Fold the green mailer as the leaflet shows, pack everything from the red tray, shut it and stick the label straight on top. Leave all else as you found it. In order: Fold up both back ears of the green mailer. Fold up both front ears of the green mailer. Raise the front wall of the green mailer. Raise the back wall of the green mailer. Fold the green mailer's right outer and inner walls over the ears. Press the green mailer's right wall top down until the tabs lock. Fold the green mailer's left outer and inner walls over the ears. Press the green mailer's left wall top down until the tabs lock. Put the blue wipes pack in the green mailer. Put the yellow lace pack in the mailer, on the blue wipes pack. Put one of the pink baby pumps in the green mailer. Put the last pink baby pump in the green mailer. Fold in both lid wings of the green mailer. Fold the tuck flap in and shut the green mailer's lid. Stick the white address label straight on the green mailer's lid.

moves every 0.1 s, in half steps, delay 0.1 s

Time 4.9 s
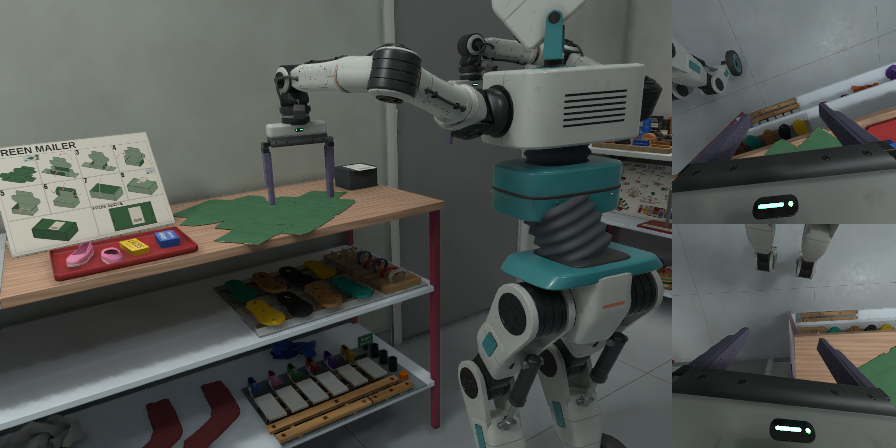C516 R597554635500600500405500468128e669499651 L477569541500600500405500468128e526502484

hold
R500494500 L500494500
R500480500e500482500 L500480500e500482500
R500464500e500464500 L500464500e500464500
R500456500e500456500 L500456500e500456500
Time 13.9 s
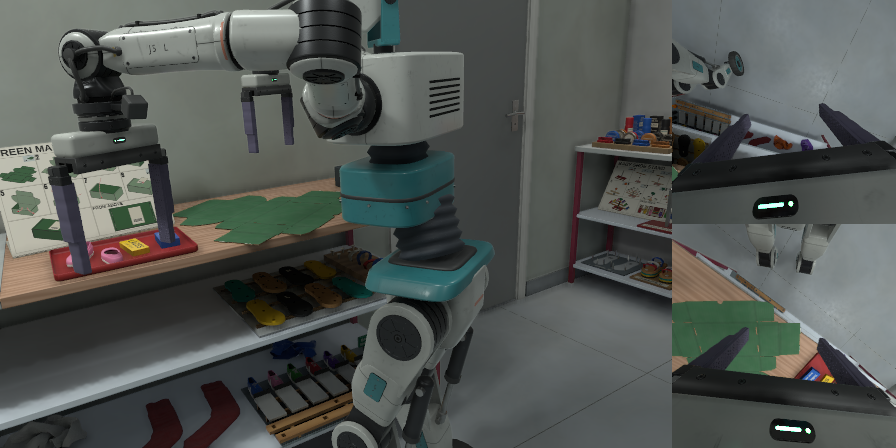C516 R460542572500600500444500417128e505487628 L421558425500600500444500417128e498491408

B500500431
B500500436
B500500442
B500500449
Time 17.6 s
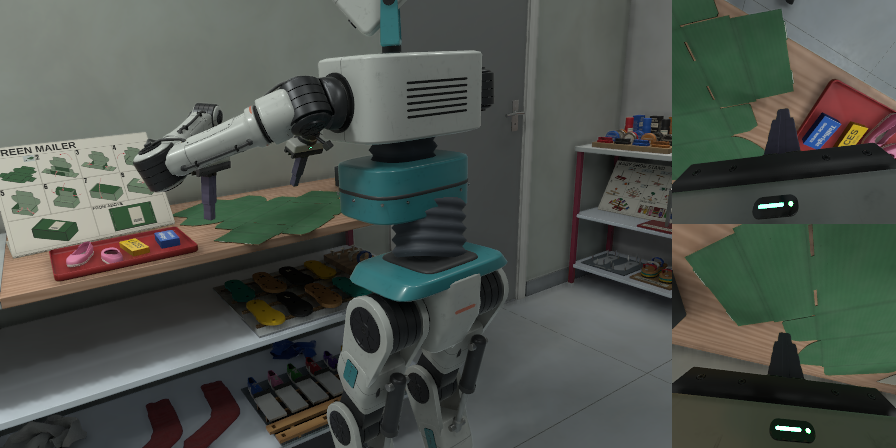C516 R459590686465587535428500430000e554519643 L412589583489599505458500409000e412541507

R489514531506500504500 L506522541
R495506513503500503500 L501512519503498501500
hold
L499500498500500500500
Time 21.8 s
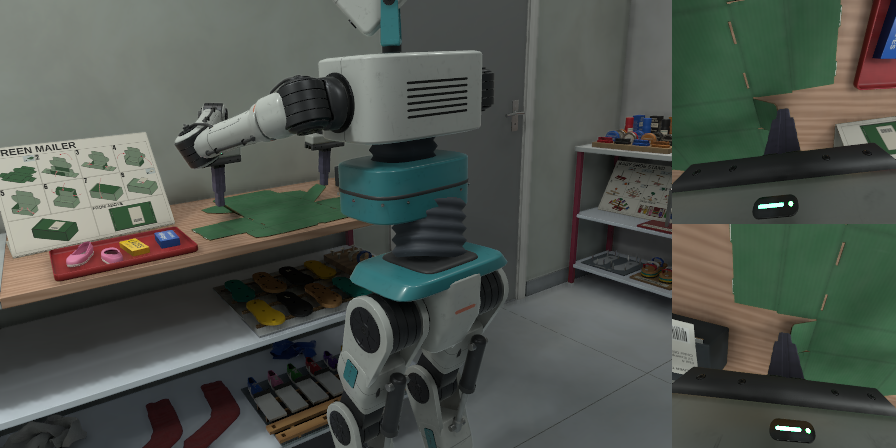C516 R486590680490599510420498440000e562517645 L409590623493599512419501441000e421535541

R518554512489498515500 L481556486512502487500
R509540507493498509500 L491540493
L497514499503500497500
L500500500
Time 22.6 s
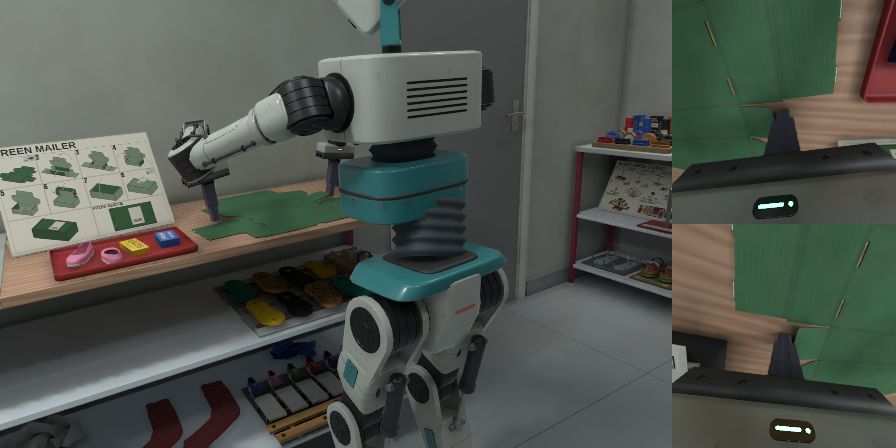C516 R489599683480598503422486440000e569523647 L405599620503598520419514443000e419541534

R482492482489500515500 L511492515511506485500
R484482487483498522500 L512484513517506478500
R478474483482496525500 L519476516518506475500
R472470479484494524500 L525470518517504478500
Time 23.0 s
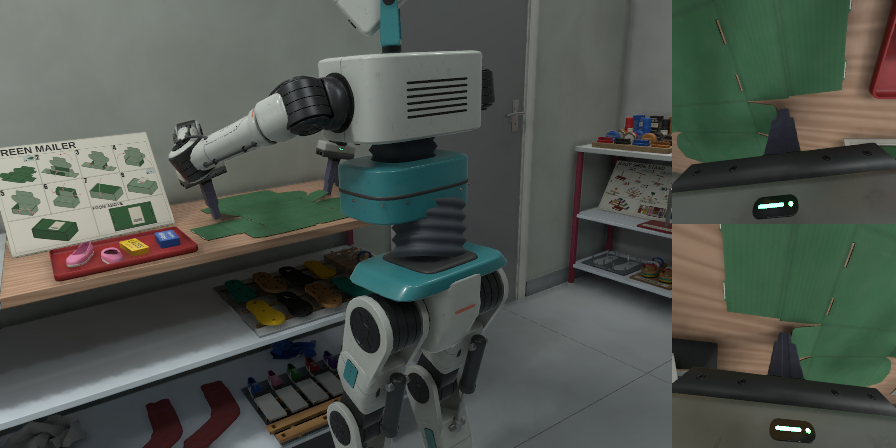C516 R487597680471596496423475442000e572525647 L406598623513596526419526447000e419541534

R465472473487496516500 L533472523511504485500
R463478474494498507500 L536478524505502491500
R463476474500500500500 L534476525500500500500
R463476474503500497500e473474498 L536476524496500506500
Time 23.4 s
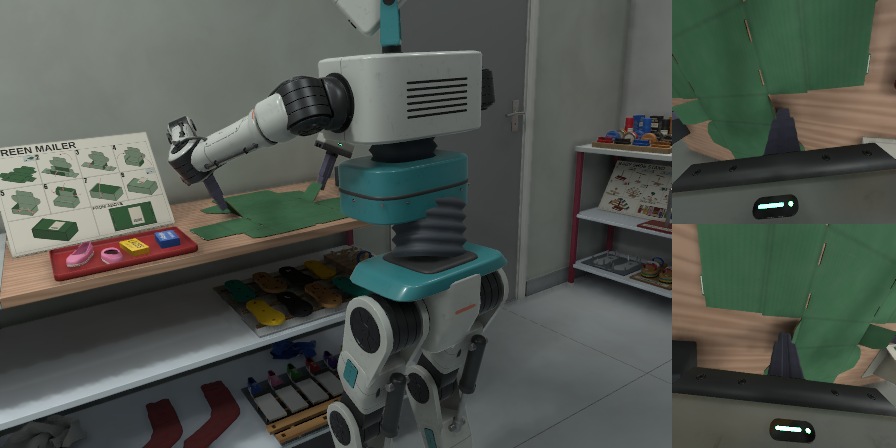C516 R481592675460591488428461443000e573525647 L412592627525591533422539451000e420542534

R463484472505500491500e462476496 L540484529493500509500e510482529
R457492470509502490500 L543494532493498509500
R457504468509502490500 L543504532493498509500
R459516469508502488500 L541514531491498510500
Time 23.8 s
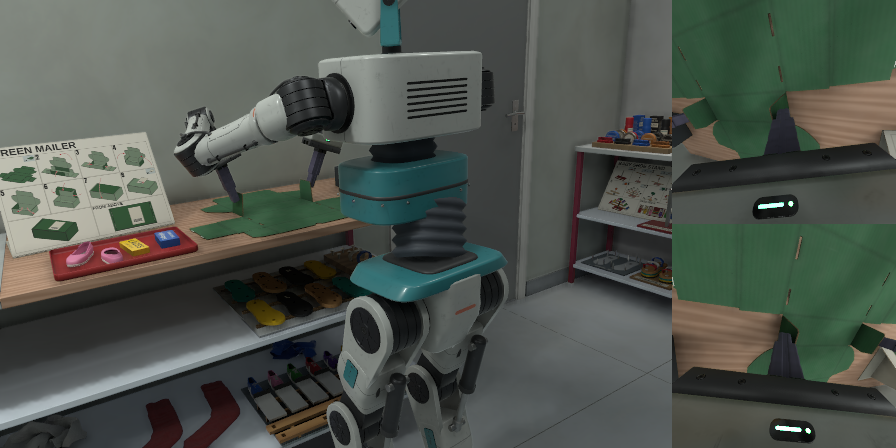C516 R472588669465593492426467442000e565521646 L421588633519594530420533449000e422539540

R463528472508502488500 L537526528492498512500
R467534477507502491500 L533534523494498511500
R476538484506502493500 L521540515495498509500
R487536490506500493500 L513538510494498507500
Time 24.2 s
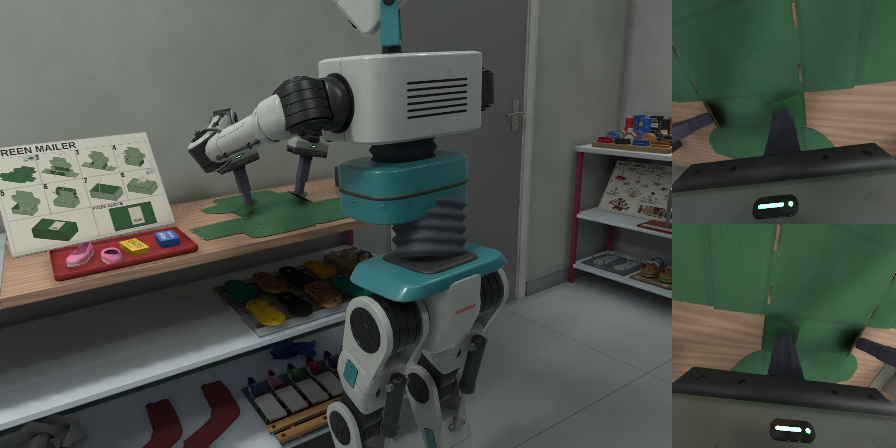C516 R464593664473596498422477441000e553521642 L429593639511596524419523446000e428539548

R496526495 L506526504
R500514500 L500512500
R501510502500500500500 L499508498
L497510497
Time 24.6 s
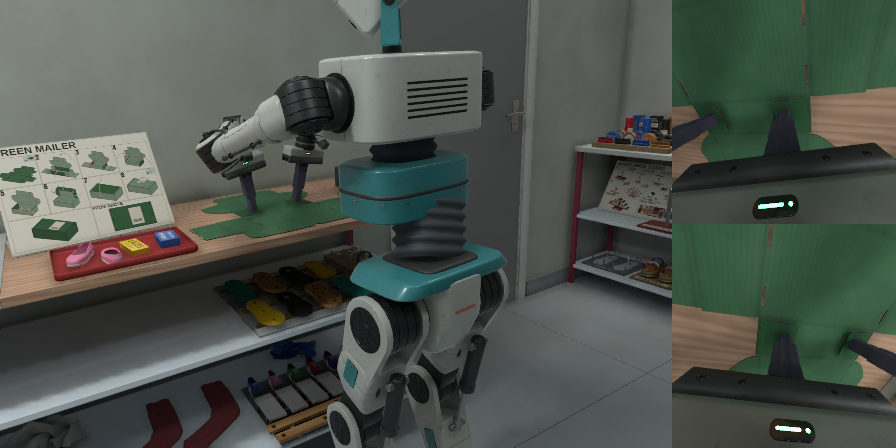C516 R462598662476597501422481441000e549523640 L431598640507597522418518445000e430540551

R503510503
R506508504 L494506496
R518490512501502497500 L484488487499500503500
R533468523502502495500 L468468474495500504500
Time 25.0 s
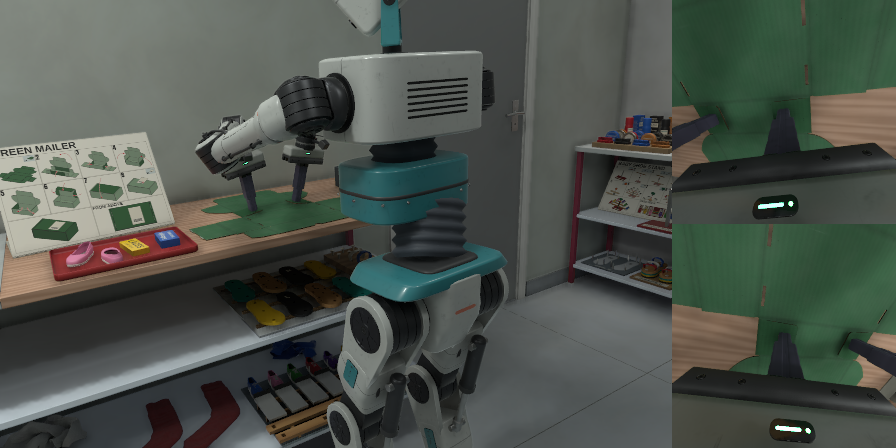C516 R462598662476597500422481441000e550523640 L431598640508597523418519445000e430540550

R552446533503500492500 L454446461494500507500
R569442532504500490500 L447442444492498507500
R586460521505502487500 L454460424489498509500
R596482502505502485500 L468482407486498508500
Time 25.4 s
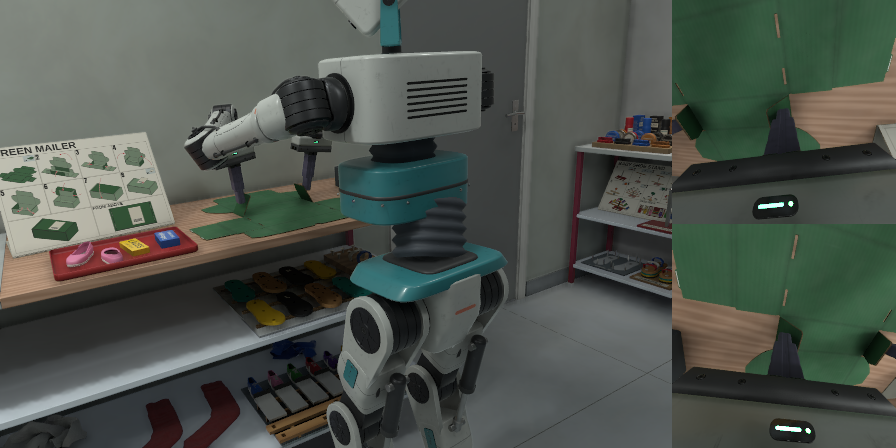C516 R473589668481598503420487441000e557517644 L422589632503598519418513444000e424536545

R598498475500502485500 L493498399487498505500e464504433
R593506453497500486500 L515506399487500501500e469508429
R589508444495500489500 L527510396488500498500
R589510442494500490500 L531512396488500498500
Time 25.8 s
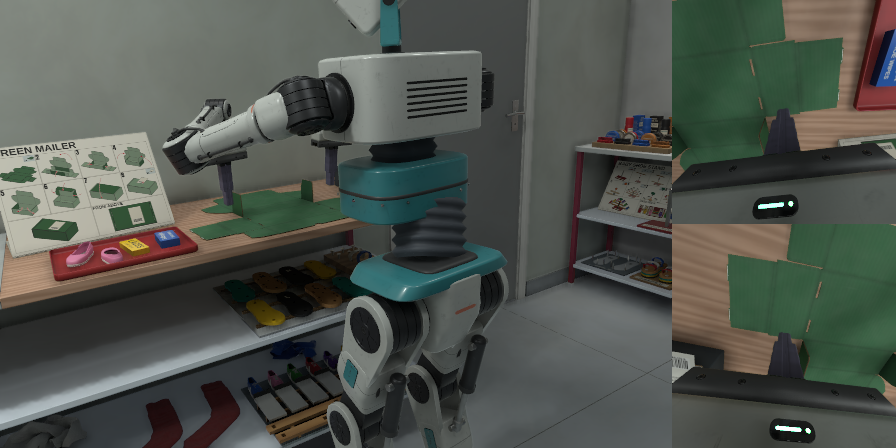C516 R493587664491600505419496442000e573513648 L419587611498599510418504443000e417537531

R587512438494500490500 L531512396488500498500
R584514437494500492500e560496499 L533514400488500496500
R573522435497500493500 L537524411490500497500
R557530438498500494500 L541532427
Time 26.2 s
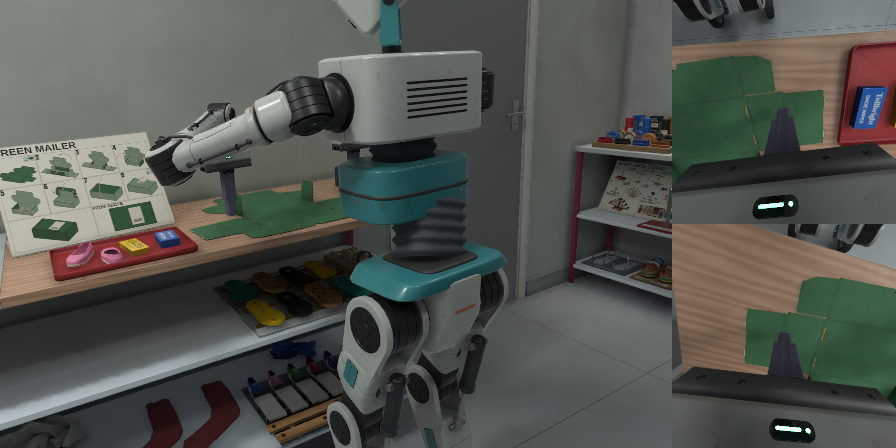C516 R512589651498600502418499442000e588513648 L425589589499600503418500442000e413539515

R539530452 L535530449497500497500
R520522470 L524520473
R507512484497500499500 L513510488
hold
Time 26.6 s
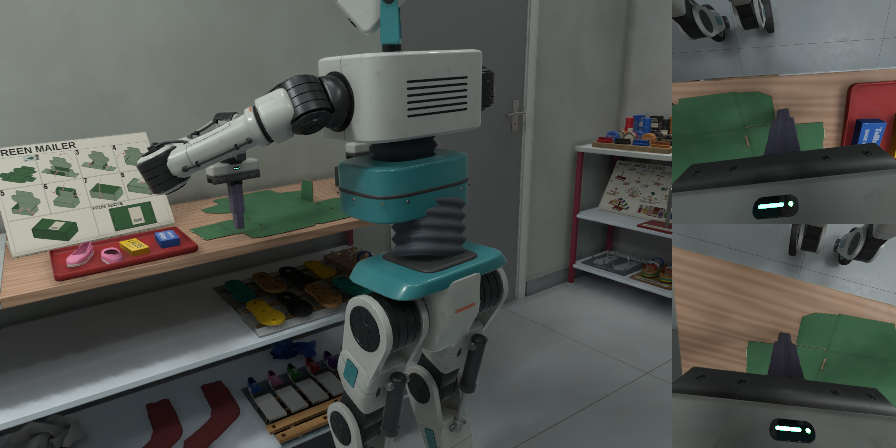C516 R521595640500600501418501442000e595514648 L432595577500600500418500442000e412542506

hold
R500500500
hold
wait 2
R503500501
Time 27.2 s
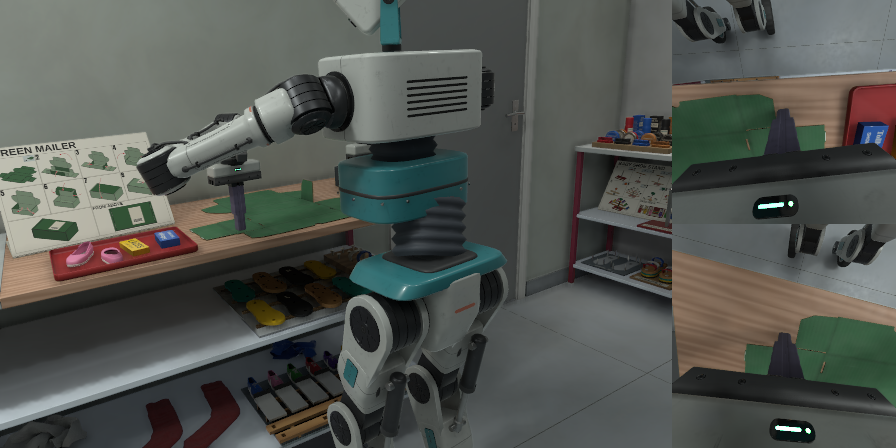C516 R521595640500600500418500442000e595515648 L432595576500600500418500442000e412542505

hold
R500500500
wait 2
R494516490500504500500 L495518504500502500500
R485532480500506500500 L492534506500504500500
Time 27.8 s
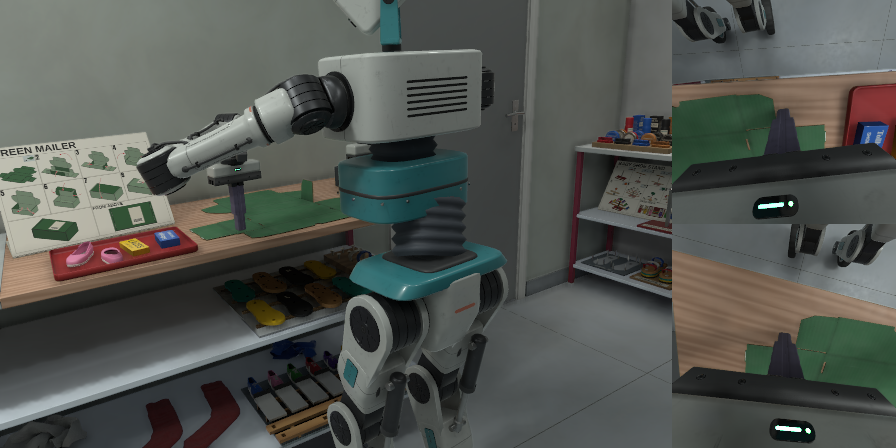C516 R521595640500600500418500442000e595515648 L432595577500600500418500442000e412542505

R487532484 L495534504
R493524492 L502522504
R493512494 L509510507
R487508490 L515508509
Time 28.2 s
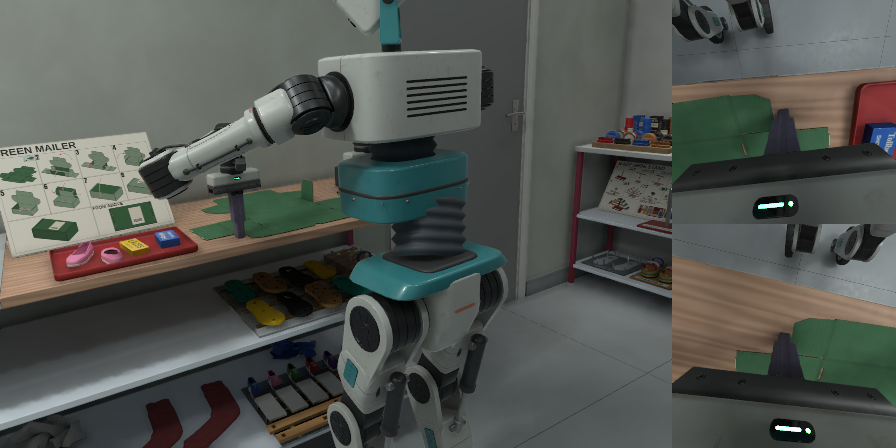C516 R519601637500600501417501444000e591518648 L431601577500600500417500444000e413544505

R485508489 L515506511
R487504490 L513504510
R491496493 L509496505
R493486494 L506486504
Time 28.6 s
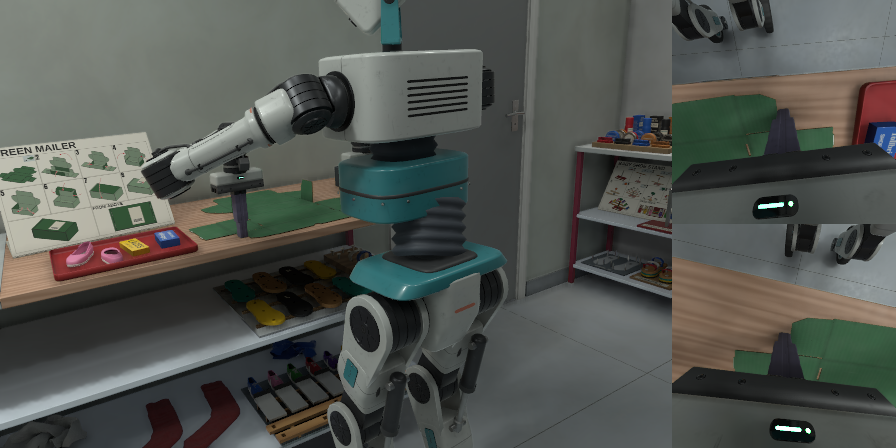C516 R518601636501600501417501444000e589518648 L433601579499600499417499444000e414544507

R491470495 L509470505502500499500
R488462492 L514460507
R485462489 L517462510
R481464486e489478500 L519466514e492480518
